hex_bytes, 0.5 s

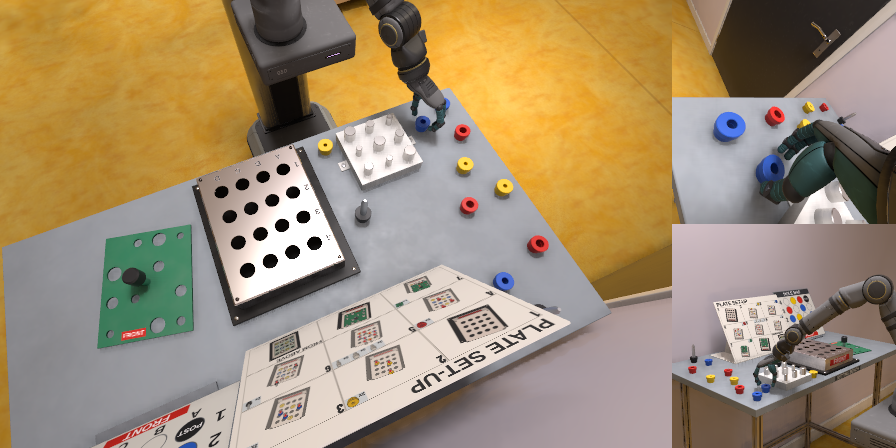R 200 636 523, -1 100 0, 73 1 -69, 41, tips 13 12 105, 18 66 106, 3 66 105. Base. Camera 660, -1 93 37, 100 1 0

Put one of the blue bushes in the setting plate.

7FD7F983C800800800D4A80985D7EB80179E7EA7FF7D77F8800800800
